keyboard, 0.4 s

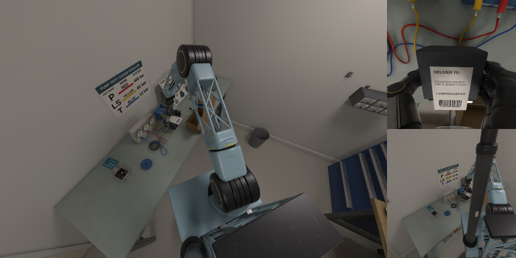R -185 880 757, 1 100 0, 43 0 90, 114, tips 0 -70 176, 30 66 178, 0 67 178, -30 68 178. Base. Camera 987, 0 80 60, 100 0 0

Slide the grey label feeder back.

> d34 w63 q1 x15
